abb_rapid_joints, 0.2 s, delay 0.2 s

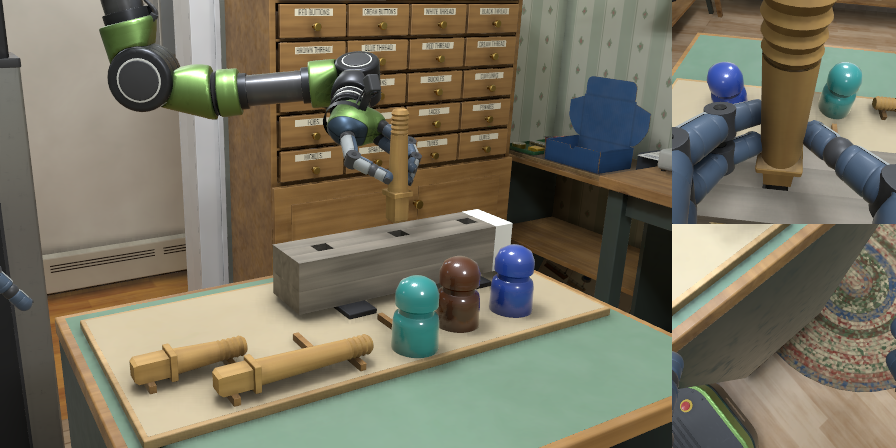R joints -11 4 90 48 -98 39, 515 -7 83, 39 43 -82, 80 -60 7, 126, tips 0 -75 146, 12 74 147, -12 74 147. L joints 62 6 90 70 -103 18, 486 536 180, 89 6 -44, 5 -100 -3, 21, tips 0 19 144, 12 -18 146, -12 -20 146. Torso joints 770. Base. Camera 1310 -27 433, -83 47 -32, 49 87 2
T_ROB_R: MoveAbsJ [-10.6,4.2,90.5,48.1,-97.5,38.6], vmax, fine, tool0;
T_ROB_R: g_MoveTo 126.1;
T_ROB_R: Set_thumb [0.0,-74.8,145.6];
T_ROB_R: Set_index [11.5,73.6,146.7];
T_ROB_R: Set_middle [-11.5,73.6,146.7];
T_ROB_L: MoveAbsJ [61.7,6.2,90.1,69.8,-102.8,18.1], vmax, fine, tool0;
T_ROB_L: g_MoveTo 21.0;
T_ROB_L: Set_thumb [0.0,19.0,144.4];
T_ROB_L: Set_index [11.5,-18.5,146.1];
T_ROB_L: Set_middle [-11.5,-19.6,146.3];
Set_torso [769.9];
Set_base [0.0,0.0,0.0];

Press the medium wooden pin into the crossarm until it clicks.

T_ROB_L: MoveAbsJ [61.5,6.6,88.5,69.6,-102.4,17.0], vmax, fine, tool0;
T_ROB_L: g_MoveTo 5.5;
T_ROB_L: Set_thumb [0.0,3.4,138.2];
T_ROB_L: Set_index [11.5,-5.6,141.2];
T_ROB_L: Set_middle [-11.5,-3.7,140.3];
Set_base [0.0,-0.2,0.0];
